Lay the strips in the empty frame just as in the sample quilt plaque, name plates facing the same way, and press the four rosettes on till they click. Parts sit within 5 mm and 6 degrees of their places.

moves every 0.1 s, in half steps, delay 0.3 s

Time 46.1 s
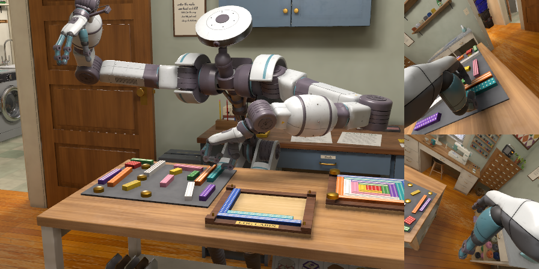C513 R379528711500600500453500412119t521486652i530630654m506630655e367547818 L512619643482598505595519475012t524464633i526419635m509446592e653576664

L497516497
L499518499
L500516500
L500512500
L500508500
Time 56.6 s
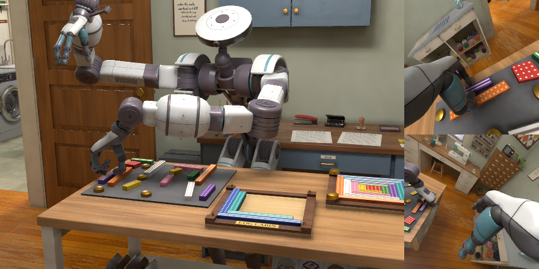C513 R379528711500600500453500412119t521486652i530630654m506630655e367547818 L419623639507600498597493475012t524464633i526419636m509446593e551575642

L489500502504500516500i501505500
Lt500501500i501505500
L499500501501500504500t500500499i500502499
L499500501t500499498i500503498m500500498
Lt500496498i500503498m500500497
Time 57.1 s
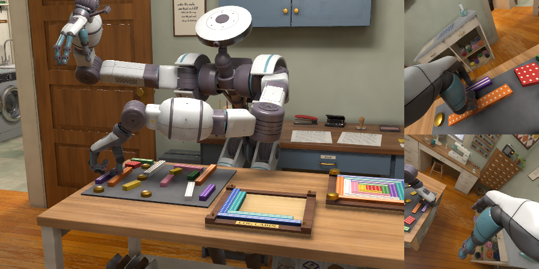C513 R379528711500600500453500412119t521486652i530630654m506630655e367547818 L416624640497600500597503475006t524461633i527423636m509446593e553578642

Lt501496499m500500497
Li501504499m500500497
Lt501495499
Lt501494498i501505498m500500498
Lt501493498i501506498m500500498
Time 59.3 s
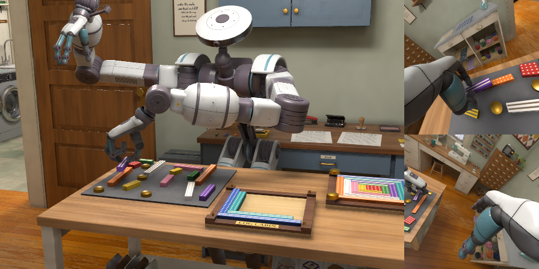C513 R379528711500600500453500412119t521486652i530630654m506630655e367547818 L436608625496600501600504501006t524461634i526425636m509444579e574570638

L584490435500468500500e576492508
L586494436501468499500e569492509
L584492435501468499500e565488511
L584494435500468500500e567490513
L586496436500468500500t502491496e563494515
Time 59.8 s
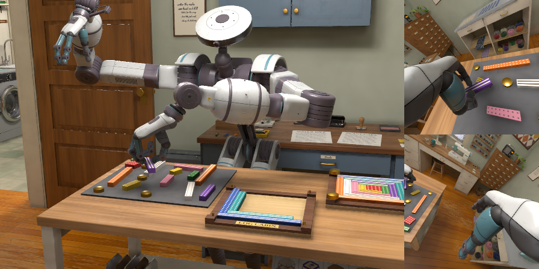C513 R379528711500600500453500412119t521486652i530630654m506630655e367547818 L459604608495600501595504530006t524461634i526425636m509444579e596567639

L586496433500468500500e558492515
L586498433500468500500
L584500435501468499500
L584500435501468499500
L584502435500468500500e542494515
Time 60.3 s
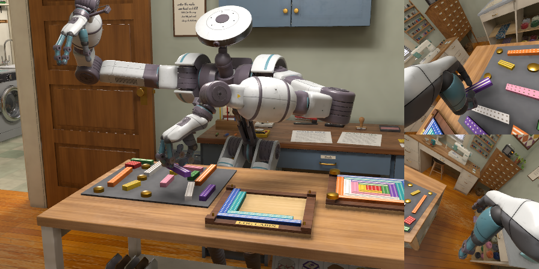C513 R379528711500600500453500412119t521486652i530630654m506630655e367547818 L482603590495600500582504557006t524461634i526425636m509444579e613564643

L586504433500468500500e543490517
L587504435500468500500
L586508436500468500500
L584510435499468501500
L583514436500468500500e525500512
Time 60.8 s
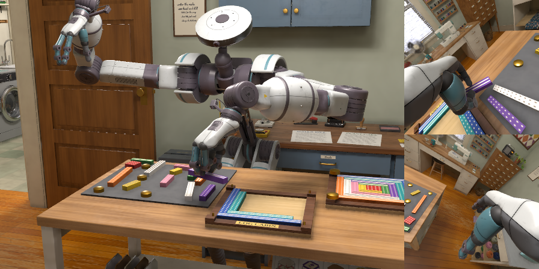C513 R379528711500600500453500412119t521486652i530630654m506630655e367547818 L505603573495600500562503579006t524461634i526425636m509444579e625563647

L583518436500470500500e521498511
L578524437500470500500e517502509
L567534448500474500500
L548538463499482499500
L525532480497490500500
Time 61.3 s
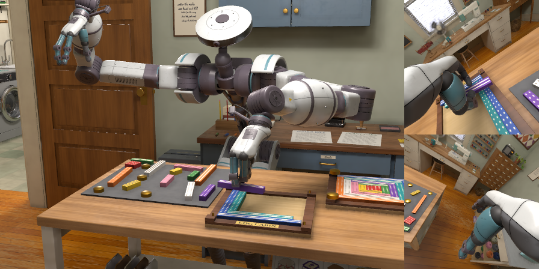C513 R379528711500600500453500412119t521486652i530630654m506630655e367547818 L528606556494600499537503593006t524461634i526425636m509444579e632564650

L507524493
L500512500
hold
hold
L500500500
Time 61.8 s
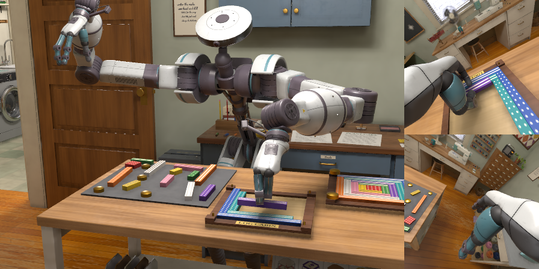C513 R379528711500600500453500412119t521486652i530630654m506630655e367547818 L539615547493600498523503597006t524461634i526425636m509444579e634567651

hold
L500504500499502496500
L499512501496506493500t500491496
L499520501496506493500
L501530501
L497526500
L492514494
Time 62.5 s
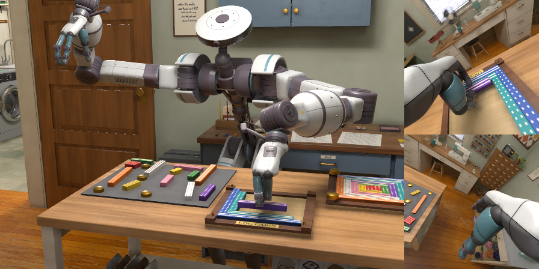C513 R379528711500600500453500412119t521486652i530630654m506630655e367547818 L539616547496600497525504597006t524461634i526425636m509444579e634567651

L489502494t501495498i501505498
L494504497t499500500i500500501
Lt500501500i500499500
L500504500i500498500
Lt500501500
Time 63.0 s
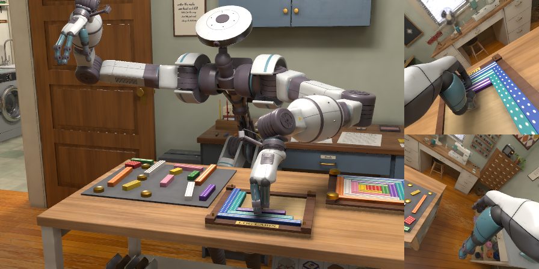C513 R379528711500600500453500412119t521486652i530630654m506630655e367547818 L538621547498600496526504597007t524462634i527426636m509444579e632569651

Lt500502500i499497501
Lt500504500i499493501
Lt500503500i499492501
Li499493501
L501498499i499495501
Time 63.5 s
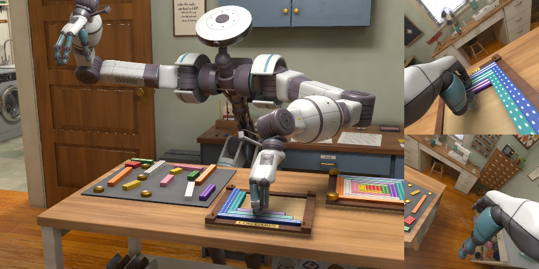C513 R379528711500600500453500412119t521486652i530630654m506630655e367547818 L537621547498600496526505596008t523463634i527425635m509444579e632569651

L501488499e503486500
L499474501500502500500
L494464508500508500500t500499500i500501500m500501506
L487462518500516500500t501499499i501502499m500500507
L482466528499526499500i501503499m500500507
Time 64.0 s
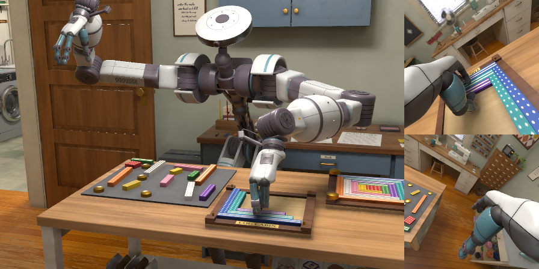C513 R379528711500600500453500412119t521486652i530630654m506630655e367547818 L538620547498600496526505596015t523466634i525417636m509444579e632568651

L475474535500532500500m500500507
L472480540500536500500t500499500i500501500m500501506
L472484540501538501500m500501505
L472488540503538500500
L472492540501538499500m500500502
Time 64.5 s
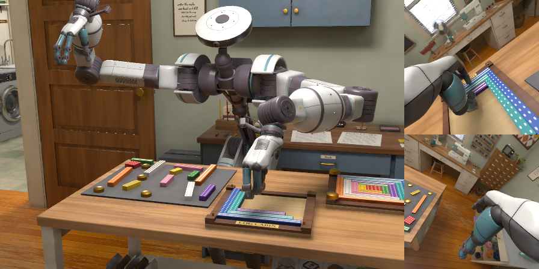C513 R379528711500600500453500412119t521486652i530630654m506630655e367547818 L534611552498600495543505590013t524465633i526419635m509445587e635565651

L470494541500538500500e500496500
L472496540501538501500
L472496540503538500500
L472500540503538500500
L472502540500538500500
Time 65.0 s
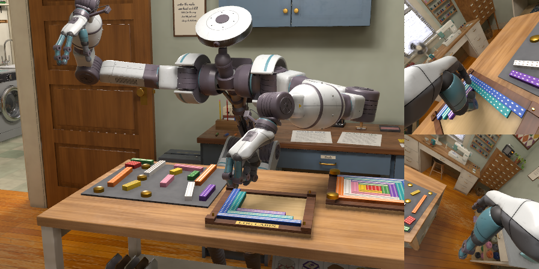C513 R379528711500600500453500412119t521486652i530630654m506630655e367547818 L526608563497600496571505570011t524464633i526419635m509446593e636565652

L472502540500538500500
L470502541503540500500
L469504540503538500500e479504489
L470506539501538499500
L473506539501538499500
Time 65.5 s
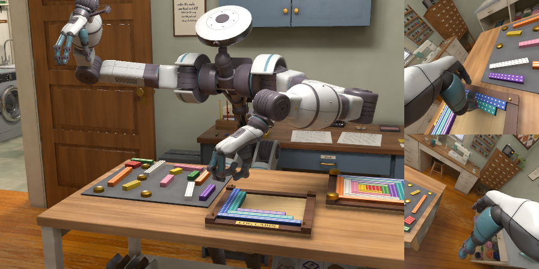C513 R379528711500600500453500412119t521486652i530630654m506630655e367547818 L518608574496600497591505541011t524464633i526419635m509446593e634567651

L470512541501538499500
L470514541500538500500
L472516540500538500500
L472522537503536500500
L475528532501530499500e472512491
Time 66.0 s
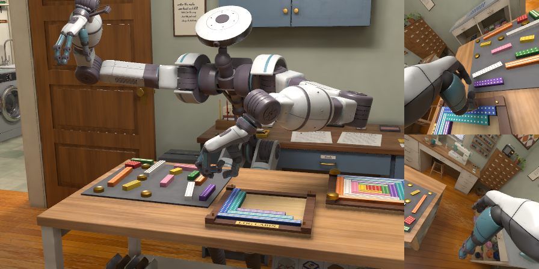C513 R379528711500600500453500412119t521486652i530630654m506630655e367547818 L510610585496600499600504506011t524464633i526419635m509446593e628569649

L482530522501522499500e482508495
L493528512501512499500
L497522506
L500512503500502500500
hold
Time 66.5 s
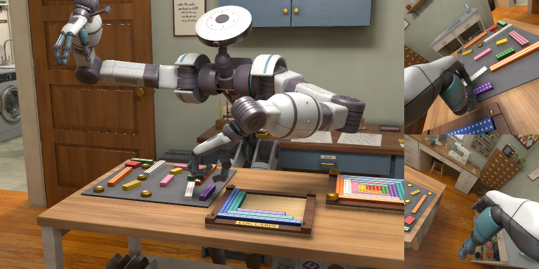C513 R379528711500600500453500412119t521486652i530630654m506630655e367547818 L503616594496600500597504477011t524464633i526419635m509446593e621573646

hold
hold
L497510500
L496520501500498500500
L499522501
L500516500t500499500i500502500
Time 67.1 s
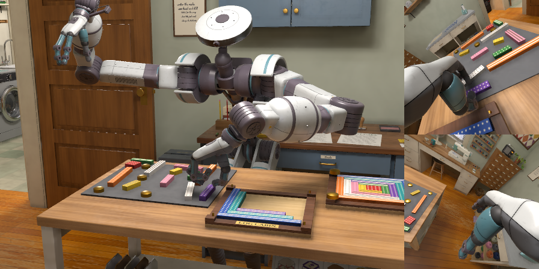C513 R379528711500600500453500412119t521486652i530630654m506630655e367547818 L503619595497600501597503474011t524464633i526419635m509446593e621574646

L500510500t500496500i500505500
L500508500
L500504500i501505500
Lt500498500i500504500
Lt500500499i500503499m500500499
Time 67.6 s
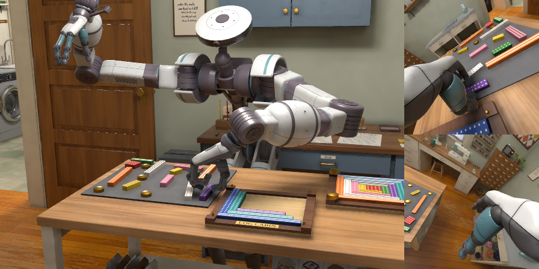C513 R379528711500600500453500412119t521486652i530630654m506630655e367547818 L503623595497600501597503475010t524463633i526421635m509446593e621576647

Lm500500498
Lt501497498i501505498m500500497
Lm500500497
Lt501495498i501505498m500500497
L500498500i501505498m500500497
L500494500t500494498i501506497m500500497
L500484500t500493498m500500497
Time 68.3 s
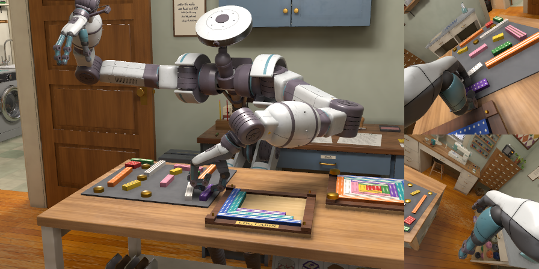C513 R379528711500600500453500412119t521486652i530630654m506630655e367547818 L503623595497600501597503475006t524462633i527425635m509446590e621577647

L500476500i501507497
L501468499t501492497i501508497m500500498
L504460496t501491496m500499498e500480497
L516446485i502509496m500499497e502470496
L529436470503500500500t502490496i502510495m500499497
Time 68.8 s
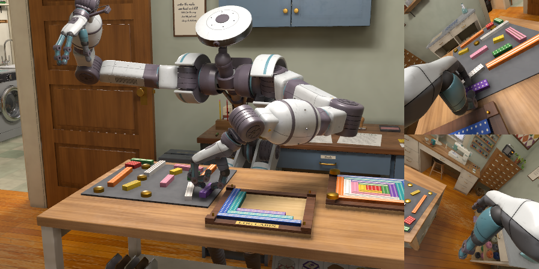C513 R379528711500600500453500412119t521486652i530630654m506630655e367547818 L503621595497600501597503475006t524462633i527425636m509446586e621576646

L545440452504498499500t502489496m500500497
L559454440504498499500t501490496m500500497
L566472433504498499500i501509495
L567488429t501491496m500499498e494486497
L566510430503498497500i501508496e490490495
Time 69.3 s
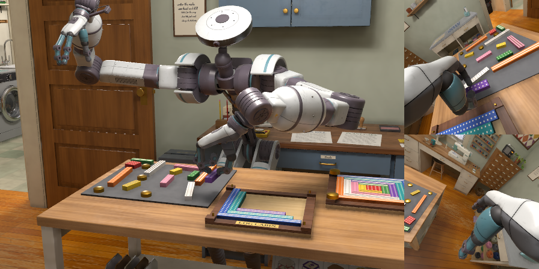C513 R379528711500600500453500412119t521486652i530630654m506630655e367547818 L509607589497600502597504476006t524462634i527426636m509445582e621570646

L562528434503498497500e489498497
L545546452t501492497e489512497
L528552471
L510544488
L503528497
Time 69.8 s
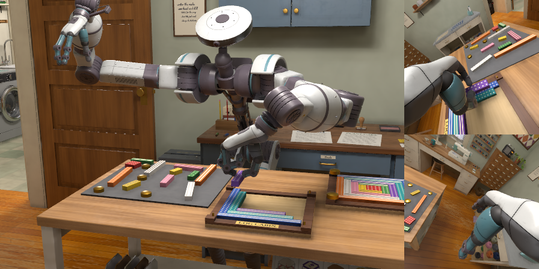C513 R379528711500600500453500412119t521486652i530630654m506630655e367547818 L526606571497600506597504478007t524462634i526426636m509444579e619568645

L500510500
hold
hold
hold
L500510500504500496500
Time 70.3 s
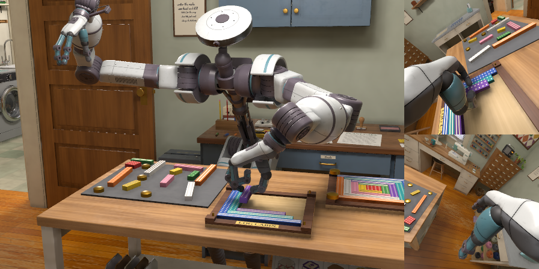C513 R379528711500600500453500412119t521486652i530630654m506630655e367547818 L530615567498600506597504478007t524462634i527426636m509444579e618571645

L497520500507500493500
L496528498
L497528500
L497518497
L490504495t501494497i501506497
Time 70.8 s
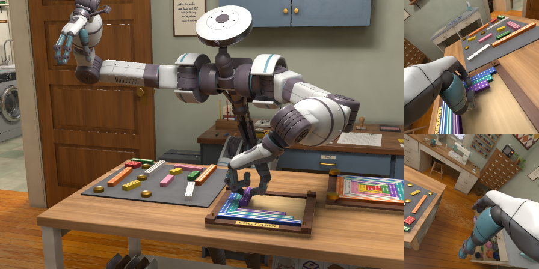C513 R379528711500600500453500412119t521486652i530630654m506630655e367547818 L530617567500600509597502478007t524462634i527426636m509444579e616572644

L492500497t500498499i500502499
L496502498t500501500i500499500
L500504500
L500502500t500501500i500498500
Lt500502500
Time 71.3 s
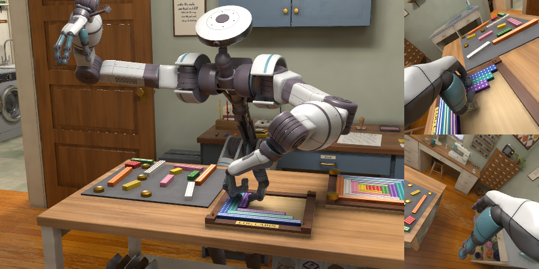C513 R379528711500600500453500412119t521486652i530630654m506630655e367547818 L529621567501600509597501478007t524462634i527426636m509444579e614573644

Lt500504500i499496500
Lt500504500i499494500
Lt500502500i499494500
L500498500i499495500
L500490500
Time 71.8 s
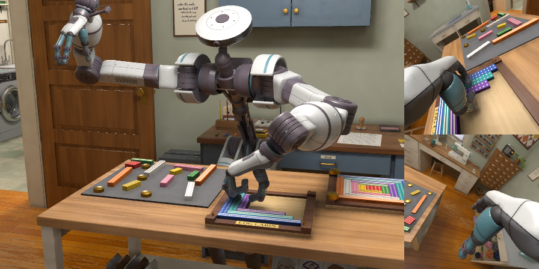C513 R379528711500600500453500412119t521486652i530630654m506630655e367547818 L529621567501600509597501478011t524465634i526423636m509444579e614573644

L499480501500498500500m500501502
L493472510500496500500t500499500i500501500m500501507e510482499
L485466522500492500500i500502500m500502509
L470468544500484500500m500501509
L456470564499476501500m500500507
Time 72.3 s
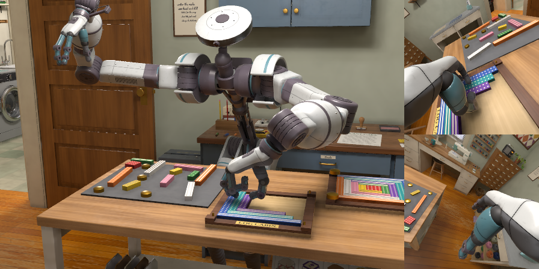C513 R379528711500600500453500412119t521486652i530630654m506630655e367547818 L528618567501600509598501479015t524466634i526417636m509444580e614573644

L445478579499472501500
L441482583499470501500e549492520
L438488586500470503500m499500501e540488517
L438488589500468503500e531486512
L438492589500468503500e522490509
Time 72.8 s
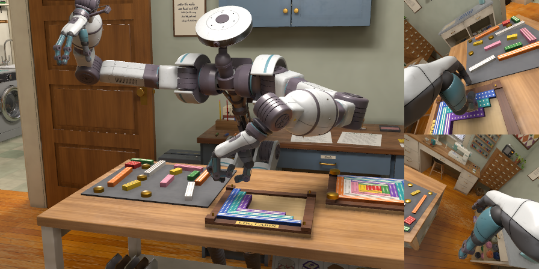C513 R379528711500600500453500412119t521486652i530630654m506630655e367547818 L518611582500600507600501497013t524465634i526419636m509445592e624570647

L438494589499468501500m500500501e513488505
L438496589499470501500
L436496587499470501500
L436498587499468501500
L436500587499468501500
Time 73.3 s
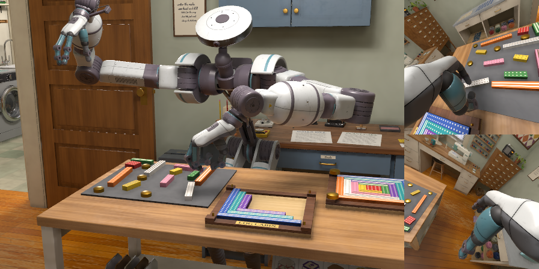C513 R379528711500600500453500412119t521486652i530630654m506630655e367547818 L501608605497600506596501526012t524465634i526419636m508446593e631567650

L438500586499468501500e458494482
L438500586497470500500e440494477
L438500586499470499500e430498475
L436504587500468500500e417502473
L436504587497468500500e406500473
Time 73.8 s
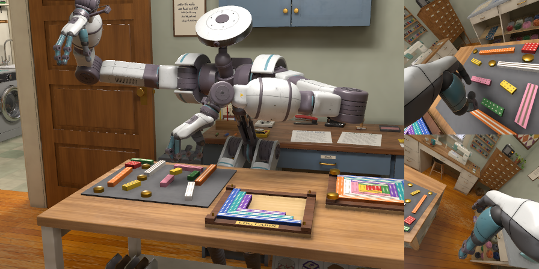C513 R379528711500600500453500412119t521486652i530630654m506630655e367547818 L484608627496600502585502553012t524465634i526419636m508446593e624565647

L436508587499468499500e389502475
L436504584499468499500e379500479
L436508584499468499500e369502486
L436510587497470497500e363504491
L436512587497470497500e351504502
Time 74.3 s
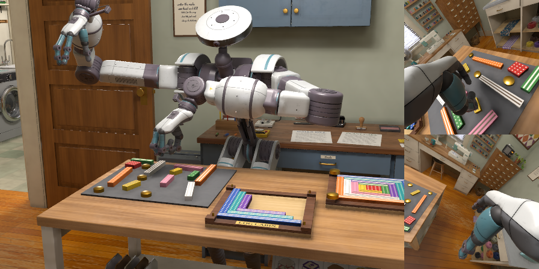C513 R379528711500600500453500412119t521486652i530630654m506630655e367547818 L467609650496600500566503575012t524465634i526419636m508446593e601565640

L438516586499468496500e353508509
L438518583500470497500e358492518
L445526573500474497500e373462523
L459528558499480499500e399444524
L475528535499488499500e439456516
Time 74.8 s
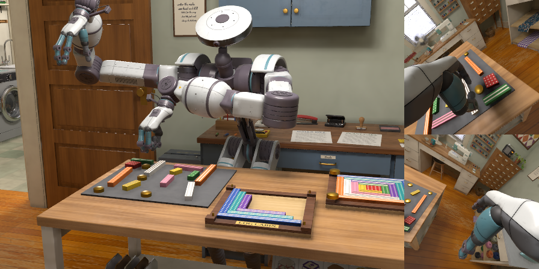C513 R379528711500600501453500412119t521486652i530630654m506630655e367547818 L450612673497600498541503591012t524465634i526419636m508446593e565567639

L490524515500494500500e469476510
L499514501e490490504
L501504499
hold
hold
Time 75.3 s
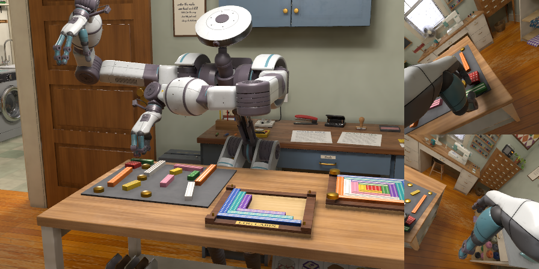C513 R379528711500600500453500412119t521486652i530630654m506630655e367547818 L442619684499600497529504596012t524465634i526419636m508446593e543558643

hold
hold
L499510499
L500518497
L500520497
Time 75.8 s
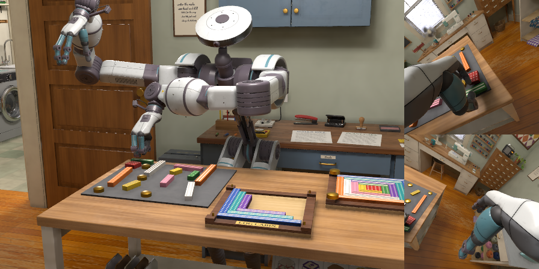C513 R379528711500600500453500412119t521486652i530630654m506630655e367547818 L442619684499600497529503596012t524465634i526419636m508446593e543557643

L500516500t500499500i500502500
L500510500t500495500i501505500
L500506500i501505500
Li501505500
Li500504500
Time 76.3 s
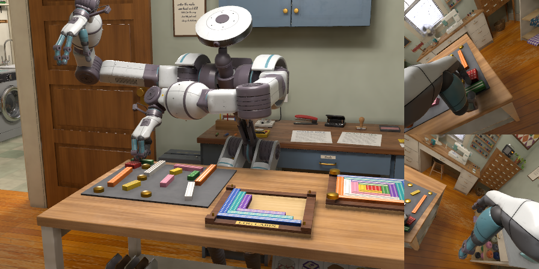C513 R379528711500600500453500412119t521486652i530630654m506630655e367547818 L442623683499600497529503596012t524465634i526420636m508446593e543560643

Lt500500498i500503498m500500499
Li500503498m500500498
Lt501497498i501505498m500500497
Lm500500497
Lt501495499i501505499m500500497
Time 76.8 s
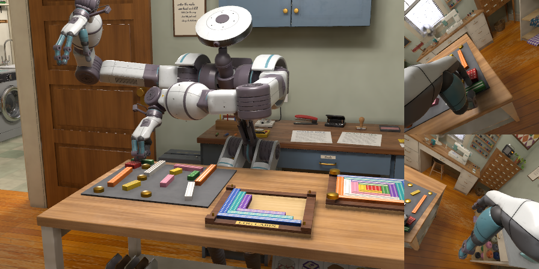C513 R379528711500600500453500412119t521486652i530630654m506630655e367547818 L442623683498600497529503596006t524461633i526425635m508446593e543560643

L500498500t501494498i501505498m500500497
L500494500i501506498m500500497
L500486500t501493497i501507497m500500497e499474501
L500476500t501492497e499456501
L504466496i501508496m500500497e506442500
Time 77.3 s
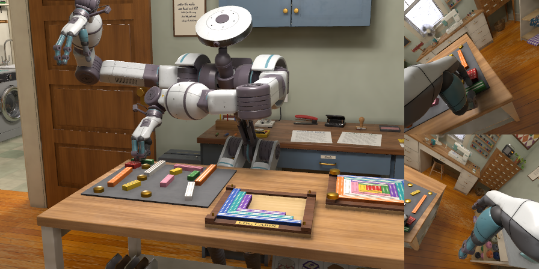C513 R379528711500600500453500412119t521486652i530630654m506630655e367547818 L442623683499600497529503596006t524462633i527425636m508445588e543560643

L512464486t501491497e519450496
L527458461t501490496i502509495m500500497
L546460438i502510495m500499497
L561464421t501489495m500499497e595482482
L565470414500498500500t501490496m500499497e605482484
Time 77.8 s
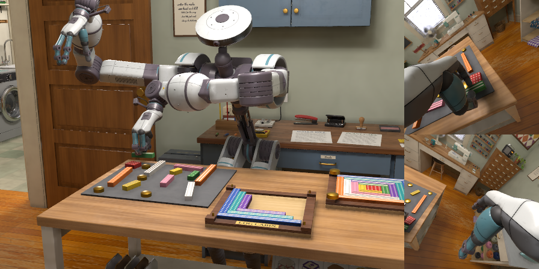C513 R379528712500600500453500412119t521486652i530630654m506630655e367547819 L443615681498600497529504596006t524462634i527426636m508445584e544550643

L565476412e611490487
L567480410501498501500e613494492
L568486409m500500499e610498498
L567484407t501491496e609502502
L568488409499498501500e602516506
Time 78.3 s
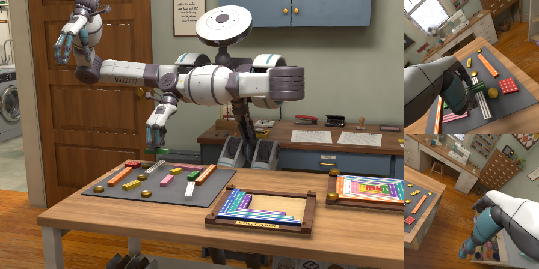C513 R379528711500600500453500412119t521486652i530630654m506630655e367547818 L460607660498600497528503596007t524462634i527426636m508444580e570545639

L568490409
L568492409i501509496
L567494410501498501500
L567496410e584508520
L568496409499498501500e579498522
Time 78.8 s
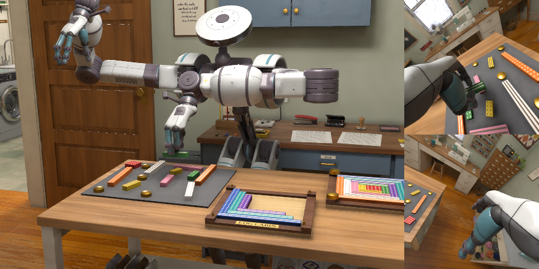C513 R379528711500600500453500412119t521486652i530630654m506630655e367547818 L478604635497600497527503596007t524462634i527426636m508444579e598547640

L568496409499498501500
L568496409
L568500409e563508523
L569500407499498501500e554504523
L568500409t501492497i502508496e550506521
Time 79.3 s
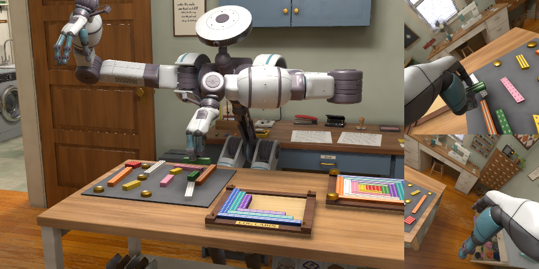C513 R379528711500600500453500412119t521486652i530630654m506630655e367547818 L496603611497600498526503597007t524462634i527426636m508444579e619549645

Re501498501 L568502409500498503500e540510520
L568506409e535512517
L567504407499498501500i501508496e526508514
L567512410499498501500e521510511
L568512409499498501500e517504509
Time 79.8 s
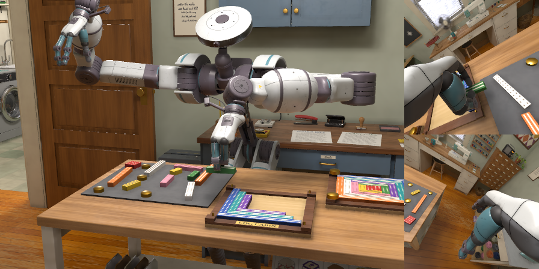C513 R379528711500600500453500412119t521486652i530630654m506630655e367547818 L515603586496600498524503597007t524462634i527426636m508444579e633551651

L567520410499498501500
L564524413499498501500
L553534428
L540536446499498501500
L522534471
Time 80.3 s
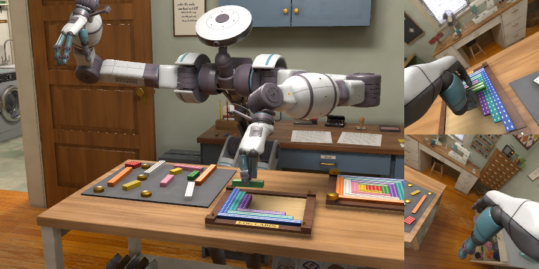C513 R379528711500600500453500412119t521486652i530630654m506630655e367546819 L533607562495600498523503597007t524462634i527426636m508444579e638553653

L509524489e499502499
L501512499
hold
L499500501
hold
